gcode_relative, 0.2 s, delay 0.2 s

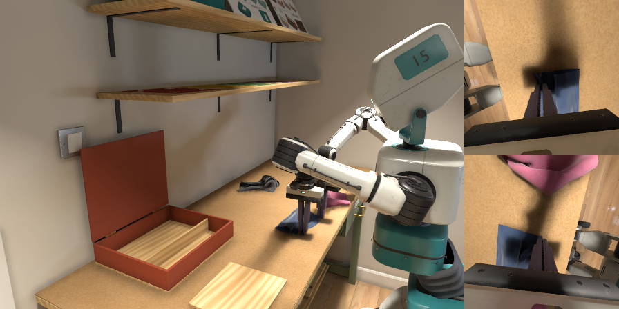R 365 -169 14, 2 0 -100, -100 -1 -2, 2. L 389 -20 13, 0 0 -100, 100 1 0, 7. Base. Camera 30 1109 596, 49 -83 -25, -86 -51 -1

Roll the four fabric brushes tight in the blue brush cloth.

T1 G91 G1 X1.6 Y0.0 Z5.2 A0.0 B0.0 C0.0 S0.0
T2 G91 G1 X1.6 Y0.4 Z4.0
